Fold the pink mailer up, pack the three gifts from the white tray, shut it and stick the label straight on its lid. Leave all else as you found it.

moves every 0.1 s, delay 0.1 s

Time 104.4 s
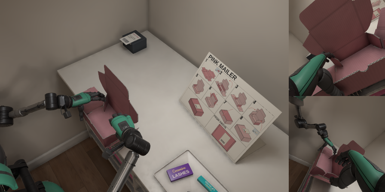C549 R467715390480590539458456579049t515515624i521579626m504579625r487579621l473582609e443712294 L429746442530595511425531441095t515524616i522379615m504373612r487382615l472386595e320745434

R523518474516501509500e487513484 Lt500501499i499501499
R521523478515502508500 Lt500502499i499500499r500494495
R518526482514501508500t500499500i500501500m500501500r500501500l500501500 Lt500503498m499504502
R513530488511501506500 Lt500503498i499500500
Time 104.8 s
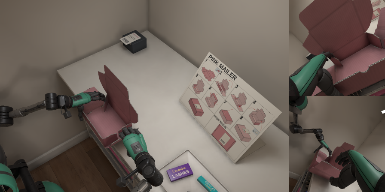C549 R475722380471576559466435568049t515515624i521579626m504579625r487579621l473582609e438717287 L429746442530595511425530441095t515525615i522378613m505373612r487376610l471381590e320745434

R508533494509500505500 Lm499504502
R505530498505500503500 Lt500505498i499500500
R503523500503500502500
R502512500
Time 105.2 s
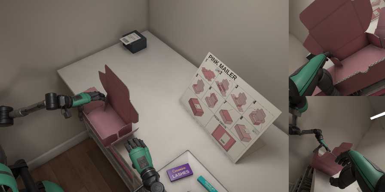C549 R478734378467566568471425559051t515514624i521580626m504580625r487580621l473582609e434725290 L429746442530595511425530441095t515528614i522377612m505372611r487376610l471381590e320745434

R501505500
hold
R500501501
R500501502t500499500r500501500l500501500
R498500505
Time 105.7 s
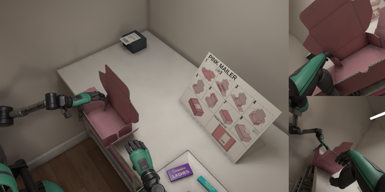C549 R478735378467566568471425559051t515514624i521580626m504580625r487580621l473583609e434725290 L429746442530595511425530441095t515529613i522377612m505372611r487376610l471381590e320745434

R495499509498500499500t500498500i500501500m500501500
R489498515497500499500t500499500r500501500
R485496521497501498500
R482494525497501499500e499500499
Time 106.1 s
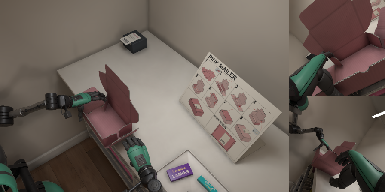C549 R475735382468568566471427561053t515513624i521581626m504581625r487581621l473583609e434725290 L429746442530595511425530441095t515529613i522377612m505372611r487376610l471381590e320745434

R482491526498500499500e501499501
R483490525
R484491524
R485493523 Lt500499500
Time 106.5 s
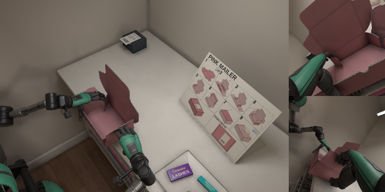C549 R467731393469570564469429563053t515513624i521581626m504581625r487582621l473583609e434726291 L429746442530595511425530441095t515529613i522376612m505372611r487376610l471381590e320745434

R486496522t500499500i500501500m500501500r500501500l500501500
R487499521499501500500i500502500 Lt500498501i499502501
R487501521498500499500t500498500i500503500m500502500r500502500l500502500 Lt501495503i499504502m499506504
R489504519497500498500t500498500i500505499m500502500r500502500l500502500 Lt501491505i499506503m499508504
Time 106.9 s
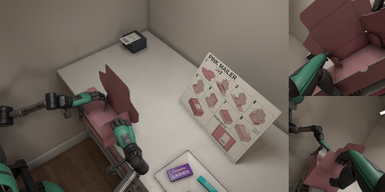C549 R462730401469571564470429564054t515512624i521581626m504582625r487582621l472584609e433727294 L429746442530595511425530441095t515528614i522377612m505372611r487376610l471381590e320745434

R490507518495499497500m500502500 Lt501488506i499508504m500509505
R493509515493498497500t500495500i500509499m500505500r500504500l501501501 Li499510506m500510505r500507505l501507506
R495510512492496496500t500498500i500506500m500502500r500502500l500502500 Lt500509495i499496498m500504502r501500500l500499499
R497512510490496495500t500496500i500508500m500504500r500504500l500503500 Lt500514492i499494497m500504502r500499499
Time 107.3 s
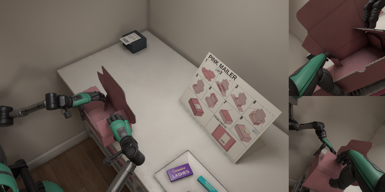C549 R458733407471578556464437569063t514508624i521587625m504586625r487586621l473588610e436726299 L430746442530595511425530441095t515518619i522381616m504374612r487379613l472386595e320745434

R499511508491497495500i500506500l500502499 Lt500516491i499493496m500504503
Ri500501500 Lt500505497m500506504
Ri500497501 Li499498498m500507504
Lt500498501i499500499m499509504
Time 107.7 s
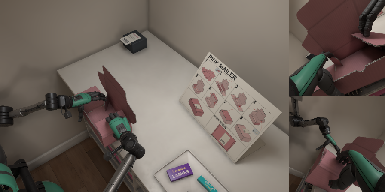C549 R457736409473583549459444572068t514506624i521591625m504588625r487588621l473587610e437725302 L429746442530595511425530441095t515532611i521375612m505371611r487376610l471380589e320745434

L501500501500500500500i500502501m499510505
Lm499511506
hold
L500503499
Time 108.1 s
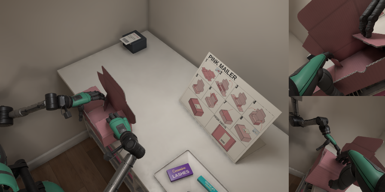C549 R458736409473583549459444572067t514506624i521588626m504588625r487588621l473586610e437725302 L430745442531594512425532442095t515531612i521376612m503376614r487376610l471380589e319746434

Lm500507503
L499504499
L498506499497501503500m501508502
L498508499496501504500
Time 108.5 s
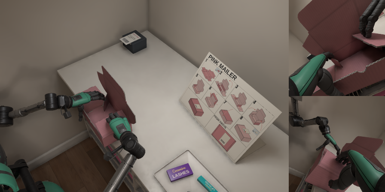C549 R458736409473583549459444572067t514506624i521588626m504588625r487588621l473586610e437725302 L429745442531594512425532441095t515531612i521376612m503375614r487376610l471380589e319746434

L498508499497501504500
Lm501511504
Ri500499500m500499501 L500507499m501512505
L501507499498500503500m501513505
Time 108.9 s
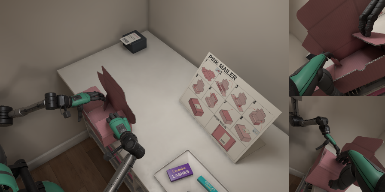C549 R458736409473583549460444572067t514506624i521588626m504588625r487588621l473586610e437725302 L429746442529595510424530442095t515531612i521376612m504372612r487376610l471380589e319745434

Lm501514506
Lm501515506
R500503502498500499500t501502500i500498500m500497500r500497500l499501499
R499509505492499496500t501506500m500498499 Lm501516507
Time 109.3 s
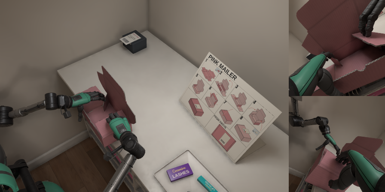C549 R458736409473583549459444572066t514506624i521587626m504588626r487588621l473586610e437725302 L429746442529595511425530441095t515531612i521376612m504372612r487376610l471380589e319745434

R498514508486499493500t501516499i500493500m500495499r500496500l499500499 Lm501517507
R498514508484500492500t502529496i499486499m500491499l499502499 Lm501518507
R499512506486500492500t500498500i500499500m500497500 L500507499m501518507
R499509504490500494500t499491501
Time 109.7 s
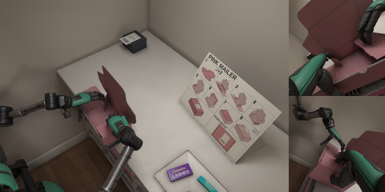C549 R457741410481592533454462580046t516520624i521580625m504582625r487584621l473583611e440722305 L429746442530595511425530441095t515531612i521376612m504374613r487376610l471380589e319745434

R498508504494500496500t499487501 Lm501518507
Rt499493500i500503500m500501501
Rt500499500 Lm500518506
Lm500518506
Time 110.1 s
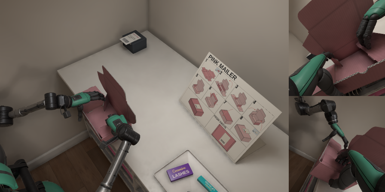C549 R456743411485595526452470583061t515508624i521584626m504584625r487584621l473583611e441720307 L429746442530595511425530441095t515531612i521376612m504375613r487376610l471380589e319746434

Ri500499500 Lm500519506
Rm500498500
hold
L501508499
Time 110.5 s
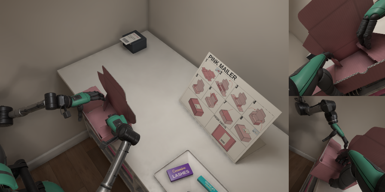C549 R456743411485595526452470583060t515510625i521584626m504585626r487584621l473583611e441720307 L429745442530595511425530441095t515531612i521376612m504375613r487376610l471380589e319745434

L502508500
Rm500498500 L503508501
L503508501m501518506
hold
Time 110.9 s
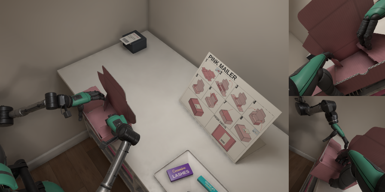C549 R456743411485595526453470583059t515510625i521584626m504585626r487584621l473583611e441720307 L430745442530595511425531442095t515531612i521376612m504377614r487376610l471380589e320745434

Rm500497500 L502509500t500499501m501517506
Lm501516506
hold
Lm500515506
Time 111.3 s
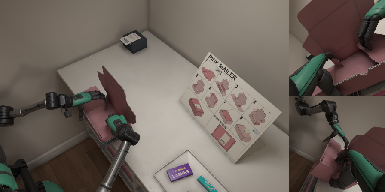C549 R456743411485595526453470583059t515510625i521584626m504584626r487584621l473583611e441720307 L430745443530595511425531442095t515530612i521376612m505378614r487376610l471380589e320745434

Rm501497499
R501501501499500500500m500498500r500498500l499504498 Lt499499500
R500503501497501499500t500508500i500497500m500497500r500494500l499498498 Lm499514506
R500504501495501498500m500498500r500495500
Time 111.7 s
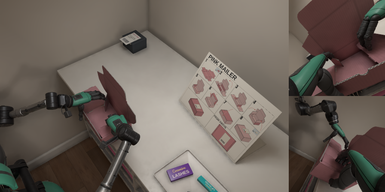C549 R456743411485596526453470583059t515510625i521584626m504584625r487583621l473583611e441720307 L430745442530595511425531442095t515530612i521376612m505377614r487376610l471380589e320745434

R500507502492502496500
R500509503490502495500 Lm499514505
R500510503488502494500 Lt501500500
R501509502488501494500t501505499i500495499m500495499r500496500l500496500
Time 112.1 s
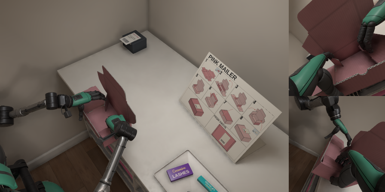C549 R456745411492599515453483587050t515516625i521581626m504583625r487579621l472581609e442718309 L430745442530595511425531442095t514530612i521376612m504377615r487376610l471380589e320745434

R502508501489500494500r500499500 Lt501501500
R503507500490499495500t500505499m500495500r500499500l500496500 Lm499513504
R504505498493498497500t500505499i500497500m500496500r500499500l500497500
R504504498497497499500i500497500r500499500l500497500
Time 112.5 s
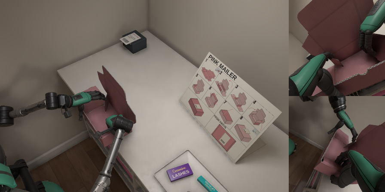C549 R457748411500600500452500588042t515521624i521577625m504578625r487578621l472577609e444715313 L430745442530595511425531442095t515531612i521376612m504377615r487376610l471380589e320745434

R505501497502497501500t500503500i500497500m500496500
R505499496506496503500t500502500i500496500m500496500l500498500 Lt500499500
R506499495509496506500t500502500r500499500l500498500 Lm499512504
R505499495512496508500t500502500i500496500m500496500l500498500
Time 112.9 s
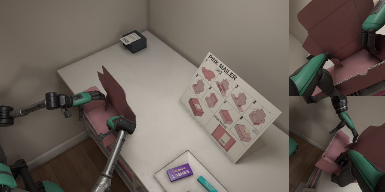C549 R458748409497600504448495585036t515524623i521575625m504576625r487577621l472574609e444715313 L430745442530595511425531442095t515531612i521376612m504377614r487376610l471380589e320745434

R505499495514497510500t500502500i500496500l500498500 Lt500499501m499511504
R505499495514497510500t500502500i500496500m500496500l500498500
R505500496512498508500t500503499i500495499m500496499r500499500l500498500 Lm499511505
R504500498509498506500t500504499i500494499m500495499l500498500
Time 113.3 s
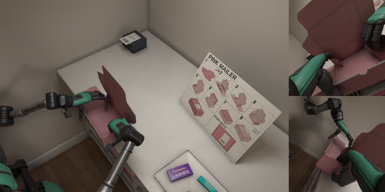C549 R459747408483596524446471579032t516527623i521574625m504575626r487576621l472571609e441720309 L430745442530595511425531442095t515530612i521376612m504377614r487376610l471380589e320745434

R503500499t500505499i500493499m500495499 Lm499510505
Rt500505499i500493499r500499500
R502500500498500499500t500505499i500493499m500495499r500499500l501498500
R502501500495500497500t500505499i500493499m500495499r500498500
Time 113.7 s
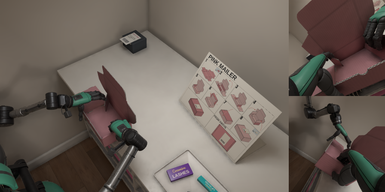C549 R459747408480594527446467577024t516533622i521571625m504571625r487575621l472570609e441721309 L430745442530595511425531442095t515530612i521376612m504376614r487376610l471380589e320745434

R501502501492500494500t500505499i500492499m500495499l500498500e506490503
R500503502490499493500t500506499i499492499m500495499r500498500l500498500
R501503502491499493500t501507498i499492498m500495499r500498500l500498500
R501504501493499495500t501509498i499491498r500498500l500498500
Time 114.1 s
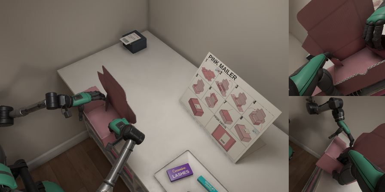C549 R459747408488598516443479580018t516535622i521568625m504568625r487573621l472567609e443718310 L430745442530595511425530442095t515530612i521376612m504376614r487376610l471380589e320745434

Rt501510497i500490498m500495499r500498500l500498500
Rt501512496r500498500
Rt501513496i500489498m500494499r500498500
Rt501514495r500497500l500499500
Rt501515495i500488497
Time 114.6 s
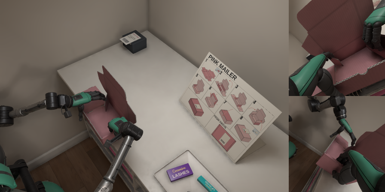C549 R459747408491599513442484580017t516535622i521568625m504568625r487570621l472565609e443716312 L430745442530595511425530442095t515530612i521376612m504376614r487376610l471380589e320745434

R502503500t501516494i500487496r500497499
R502502500t501517493m501493498r500497499 Lm498511505
R501500500t501518493i499486496
R501498500t502519492
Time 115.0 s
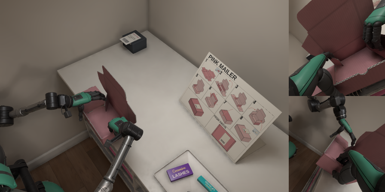C549 R459747408491599512442484580016t516536622i521567625m504567625r487567621l472564609e443716312 L430745442530595511425531442095t515530612i521376612m504376614r487376610l471380589e320745434

Rt502522491i499484496m500492498l500498500
R501498500 Lm498512504
Rt502524489i499483495m500491497r500498500
Rt503526488i499482494m500490497l500498500
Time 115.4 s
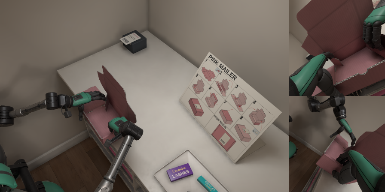C549 R459747408491599512442485580016t516536623i521566625m504566625r487566621l472563609e443716312 L430745442530595511425531442095t515530612i521376612m504376614r487376610l471380589e320745434

Rt503527487i499481494m500489497
Rt503528487r500498500l501498500
Rt503530485i500480493m501489496r501497500
Lm499510505
Rt504532484i500479493m501488496r500497499
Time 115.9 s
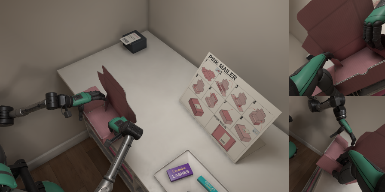C549 R459747408491599512442485580015t515536623i520566625m504566626r487565621l472562609e444716312 L430745442530595511425531442095t515530612i521376612m504377614r487376610l471380589e320745434

hold
Rt504533482i499478492r500496499l500498500
Rt504534481m500488495
Rt504535480i499477491m500487495
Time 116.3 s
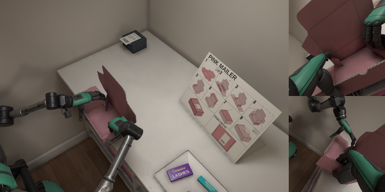C549 R459747408491599512442485580015t516536623i521566626m504566626r487565621l472562610e444716312 L430745442530595511424530442095t515530612i521376612m504376614r487376610l471380589e320745434

R501500501499501500500
R500500501498502499500 Lm498511505
R499501502496504498500t504534481m501488495l500498499
R499502503495504496500t502524489i499486495m501492497r500498499
R498503504494504496500t501506498i500497499m500498499r500499500l500499500
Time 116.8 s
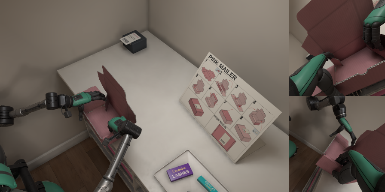C549 R459747408493599509444488582015t516535623i522565625m504565625r488565621l472562609e444716312 L430745442530595511424530442095t515530612i521376612m504376614r487376610l471380589e320745434

R497505504494505496500t501500500i500502501m499501501r500501500l500501500
R497506504493505497500t500500499i500503501m499503501r500502500l500503500
R498506504494504497500t501503499m500502500l500502500
R498505504496503498500t501502499i500502500m500501500r500502500l500502500
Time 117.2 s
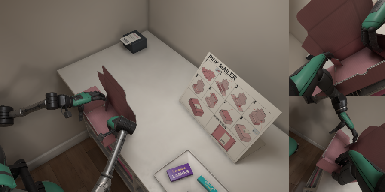C549 R458748409499600500449500586022t515530623i522567626m503568626r488567621l472564609e444714313 L430745442530595511424530442095t515530612i521376612m504376614r487376610l471380589e320745434

R499503502498501499500t500500501i499497499m501498499
R501502500501499501500t501507499i499493498m500496499l500498500
R503501499504497503500t502518495i499488497m500493498r500499500 Lt501500499
R504500497508496505500t504532487i499483495m500490497r500497499
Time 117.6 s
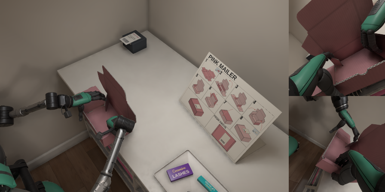C549 R458748409500600500449500586021t515530624i521565625m504566625r488568621l472563609e444714313 L430745442530595511424530442095t515530612i521376612m504376614r487376610l471380589e320745434

R505499496511496507500t505540480i499478492m501488496r500495499
R505498496513497509500m501488495l501497499 Lt500499501m499512505
R505498496514497510500i499476490m501486494l501496499
R503498497513497509500t503531483i499479491m500489496r500497500l501495499
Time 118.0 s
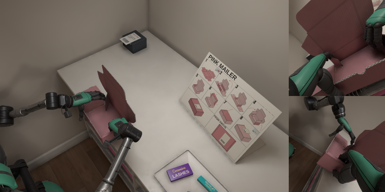C549 R459748408489598516446481582003t516542621i521560624m504561624r487563620l472563609e443717310 L430745442530595511425530442095t515530612i521376612m502375614r487376610l471380589e320745434

R503498498510498507500t503527485i499480491r500497500l501494499 Lm501513505
R503498498506500505500t502526486m500490496
R503499499504500503500t502527486i497479491r501497499l501493498 Lt500500499
Rr501497499 Lm500514505
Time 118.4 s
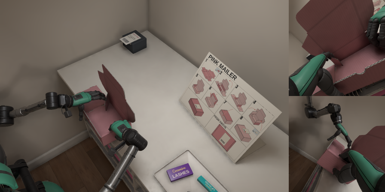C549 R460748407480594527445466577003t518541621i525560625m504559624r488561621l473563609e441720308 L430745442530595511425530442095t515530612i521376612m504375614r487376610l471380589e320745434

R501499500500501500500 Lt499500500
R500499500498501499500 Lt500500501
R500499501496501497500
R500501501493500494500
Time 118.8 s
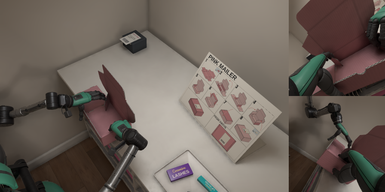C549 R460748407481595525445469578003t518541621i526559625m504559624r488560620l474562609e441720309 L430745443530595511425531442095t515530612i521376612m504375614r487376610l471380589e320745434

R500502502491499493500t499528485l500495499 Lm500514505
R500502502492499494500
R500501501495500496500e505493502
hold
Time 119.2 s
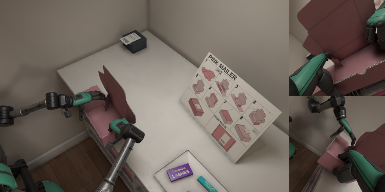C549 R460749407490599513442484580003t518540622i526559625m504558624r488559620l474559608e443717311 L430745442530595511425531442095t515530612i521376612m504376614r487376610l471380589e320745434

R500500500499500499500
hold
Rt499529484i493479490m501492496l501498500
Rt498525487i493482492m501493496 L500507500m499514505
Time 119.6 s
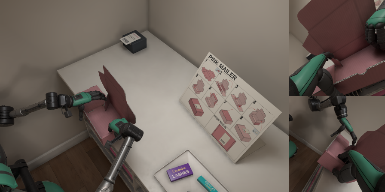C549 R460749407491599512442485580003t518540622i527558625m504558624r488559620l474559608e444716311 L430745442530595511425530442095t515530612i521376612m504376614r487376610l471380589e320745434

Rt496518492i493486494m501495498r500500501 L500503500
Rt495512495i493489495m500498499 L500497500
Rt497508497i499493497 L500485500
Rt498505498i499495498m500499499r499500500 L499469500t500499500i500501500m500494498r500500501
